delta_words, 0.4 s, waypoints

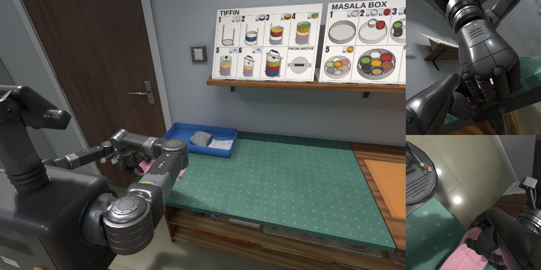R -367 722 783, 57 82 10, -82 55 16, 12, tips 15 30 124, 21 59 126, 4 55 126, -13 58 122, -28 59 109. L -345 720 858, 69 71 -16, -71 70 7, 13, tips 15 -28 125, 21 -56 126, 4 -56 127, -12 -58 122, -28 -90 109. Base. Camera 1509, -4 55 83, 100 7 0

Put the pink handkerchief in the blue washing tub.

R left 3 up 1 away 1 tipleft 1 close 12t500508500i500491500m500491500r500490500l500492500 L left 4 up 2 away 2 tipaway 0 close 13t500493499i500509499m501504498r500510500l500500500 B500500500
